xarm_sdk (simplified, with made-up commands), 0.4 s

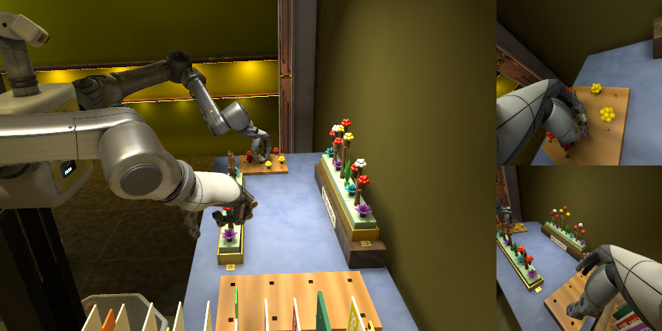R 569 -386 230, -6 33 -94, 91 40 8, 69, tips 12 9 134, 26 93 136, 7 93 135, -11 43 71. L 669 357 23, 1 0 -100, -68 -73 0, 21, tips 15 -30 134, 26 -67 136, 6 -69 135, -11 -43 71. Base. Camera 640 -918 586, -2 91 -42, 100 0 -5
right.set_servo_cartesian([568.8, -385.9, 229.9, 175.4, -19.1, 115.0])
right.set_gripper_position(562)
right.move_thumb(11.7, 8.6, 134.1)
right.move_index(25.8, 93.2, 136.0)
right.move_middle(6.7, 93.5, 135.4)
right.move_ring(-11.0, 43.2, 71.2)
left.set_servo_cartesian([668.7, 356.7, 23.1, -179.8, -0.3, -43.2])
left.set_gripper_position(175)
left.move_thumb(15.2, -30.3, 134.2)
left.move_index(25.8, -67.2, 135.9)
left.move_middle(6.4, -68.6, 135.3)
left.move_ring(-10.8, -43.3, 70.9)
base.move(0.0, 0.0, 0.0)

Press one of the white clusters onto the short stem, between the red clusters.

right.set_servo_cartesian([568.7, -385.7, 230.0, 175.3, -19.1, 115.0])
right.set_gripper_position(563)
right.move_thumb(11.3, 8.5, 134.1)
right.move_index(25.8, 93.3, 136.0)
right.move_middle(6.7, 93.4, 135.4)
right.move_ring(-11.1, 44.0, 70.7)
left.set_servo_cartesian([668.7, 356.7, 23.3, -179.8, -0.4, -43.1])
left.set_gripper_position(41)
left.move_thumb(16.1, -36.4, 132.4)
left.move_index(25.4, -63.9, 135.1)
left.move_middle(6.5, -66.6, 135.0)
left.move_ring(-10.8, -43.3, 68.4)
base.move(-0.1, 0.1, 0.0)
